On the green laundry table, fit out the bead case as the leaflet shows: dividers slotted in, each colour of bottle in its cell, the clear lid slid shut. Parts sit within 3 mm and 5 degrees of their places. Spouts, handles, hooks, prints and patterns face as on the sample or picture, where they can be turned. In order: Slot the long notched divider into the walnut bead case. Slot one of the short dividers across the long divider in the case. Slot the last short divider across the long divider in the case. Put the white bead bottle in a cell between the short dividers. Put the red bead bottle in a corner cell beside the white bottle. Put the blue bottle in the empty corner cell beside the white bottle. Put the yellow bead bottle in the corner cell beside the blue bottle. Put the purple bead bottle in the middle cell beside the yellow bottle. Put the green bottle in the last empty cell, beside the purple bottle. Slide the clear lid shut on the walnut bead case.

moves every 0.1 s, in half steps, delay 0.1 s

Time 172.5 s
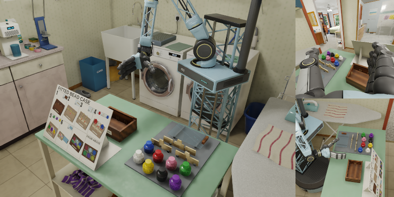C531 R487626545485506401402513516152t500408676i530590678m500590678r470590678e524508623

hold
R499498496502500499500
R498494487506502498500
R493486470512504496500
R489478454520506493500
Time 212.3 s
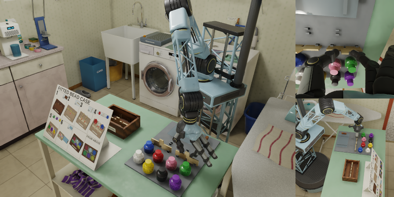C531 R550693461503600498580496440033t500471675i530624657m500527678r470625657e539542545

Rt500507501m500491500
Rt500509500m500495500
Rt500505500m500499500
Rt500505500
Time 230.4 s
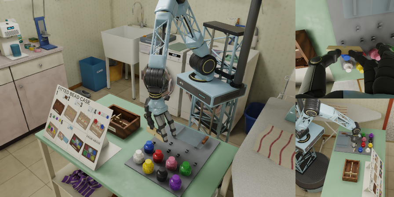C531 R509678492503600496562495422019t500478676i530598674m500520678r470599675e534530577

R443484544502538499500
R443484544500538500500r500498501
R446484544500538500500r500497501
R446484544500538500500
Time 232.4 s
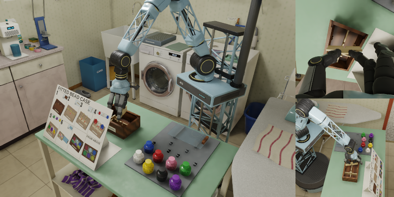C531 R467673527498600495465495406019t500478676i530595677m500520678r470594677e534527589

hold
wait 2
R502510499i500500499m500492497
R502520499t500505498m500492498r500501499
R500528500502504499500i500502499m500493498r500503499
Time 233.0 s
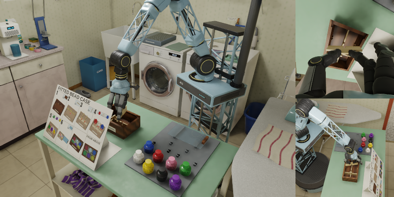C531 R467674527498600495465495406019t500478676i530594677m500521678r470594677e533528588

R500530500500508500500i500504498r500504498
R500526500500514500500t500504499i500505498m500493498r500505498
R501518502500522500500i500504498r500504498
R500514500500530500500i500504498m500494498r500504498
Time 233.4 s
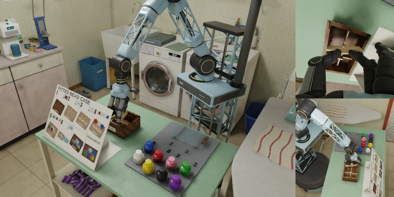C531 R467680527499600496458496409020t500478676i530599675m500521678r470598675e530530585

R502514499500532500500i500504498r500504498
R500516500500524500500
R500516500500516500500r500503499
R500518500i500502499r500502499
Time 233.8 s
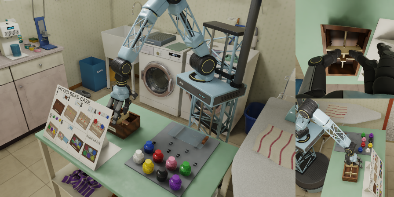C531 R467683527498600497442496419020t500478676i530603673m500521678r470602673e530531582

R500520500
R500520500
R500518500
R500512500
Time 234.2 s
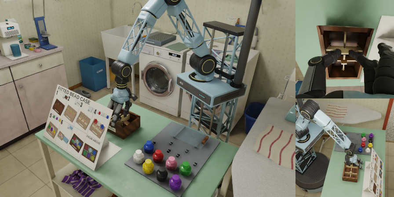C531 R467687527498600497440496420020t500478676i530604672m500521678r470604672e528532581

hold
hold
hold
R500508500500502500500i500501499r500501499
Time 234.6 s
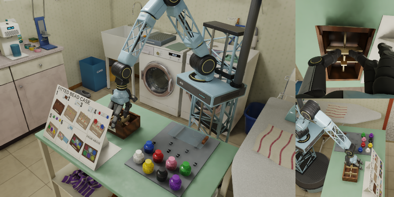C531 R467688527498600497440496420020t500478676i530604672m500521678r470604672e528533581

R500516500
R502522499
R502524499
R501522502
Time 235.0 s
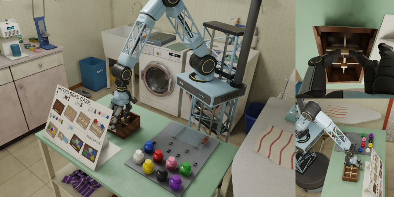C531 R467692527498600497439496421020t500478676i530605671m500521678r470605671e526534579

R498520501
R500518500
R500522500
hold
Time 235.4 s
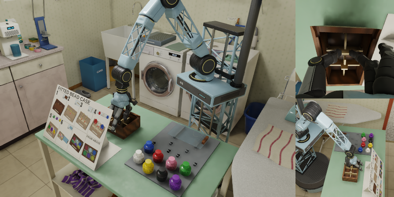C531 R467693527498600497439497421020t500479675i530605671m500522678r470605671e525535578

R502518499498500501500
R502508499
R502498499
R500498500
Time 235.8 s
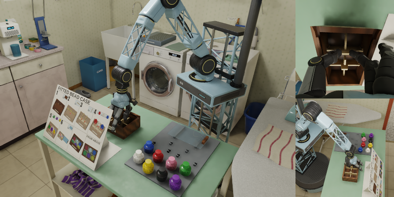C531 R467693527498600497439497421020t500479675i530605671m500522678r470605671e525535578

R500498500
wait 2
Rt500502499m500495498
Rt500501500m500498500
Rt500499500m500501500
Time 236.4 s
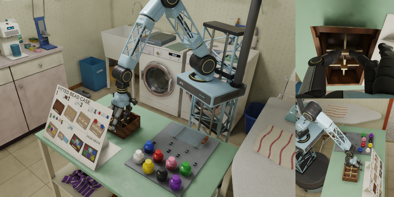C531 R467693527497600497439496421023t500477676i530605671m500523679r470605671e525535579

hold
Rt500499500m500501500
Rt500499500m500501500
Rt500496500m500503500
Rt500493500i500507496m500504500r500507496
Ri500513492r500512492
Rt500495500i500514490r500515490
Rt500497500i500512491r500512491
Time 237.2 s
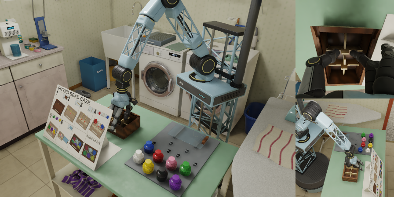C531 R467693527497600497439496421032t500471676i530616664m500527679r470615664e525535579

Rt500498500i500508493r500508493
Rr500505496
Ri500502498
hold
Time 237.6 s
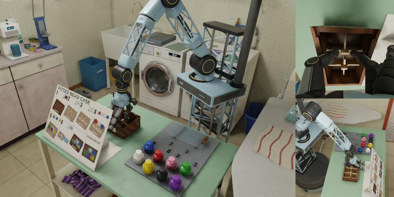C531 R467693527497600497439496421034t500470676i530623658m500527679r470625657e525535579

R500498500i500501499
R498494501
R495484504t500501500
R490474507
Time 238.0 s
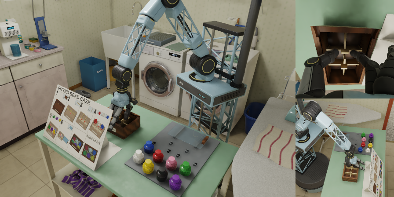C531 R467691528497600497439496421034t500470676i530624657m500527679r470625657e526534579

R482460513
R477450516
R481448514
R487454509
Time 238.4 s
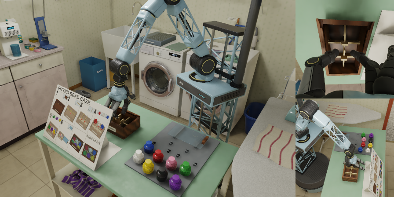C531 R463682530497600496439495421033t500471676i530624657m500527679r470624657e530531584

R494472505
hold
hold
hold
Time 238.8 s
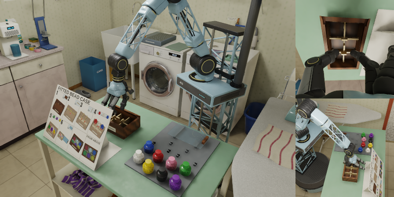C531 R462678531497600496439496421033t500471676i530624657m500527679r470624657e531530585

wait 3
R507500493t500497500m500503499
R517500483499500498500e500500500
R533500467498502497500e504498495
R546502452495502496500m500501500e509498489
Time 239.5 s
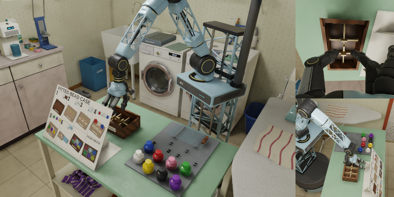C531 R464678529498600496439496421038t500469676i530624657m500529678r470624657e531529585

R558502433494504495500e512498482
R564502422491506494500e508502480
R561502414490506493500
R557504412487506492500
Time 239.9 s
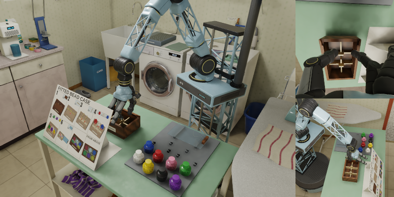C531 R476679514501600491436494423039t500468676i530624657m500530678r470624657e533530580

R550502409483508490500
R545500408481510487500
R537500404477512485500
R529502403474514484500
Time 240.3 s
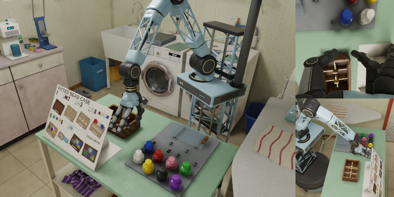C531 R486679494508598480431490428039t500468676i530624657m500530678r470624657e530532577

R517500404471514484500
R510500409471514484500
R502504417474514484500
R500508431476512488500
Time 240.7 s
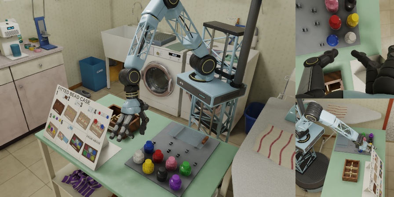C531 R490679474515591461423486438039t500468676i530624657m500530678r470624657e520539576

R499514454481510491500
R498516477488506494500
R499510491
hold
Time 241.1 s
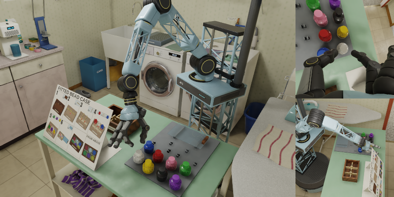C531 R490682465517586451419485444039t500468676i530624657m500530678r470624657e513545577

hold
hold
hold
hold
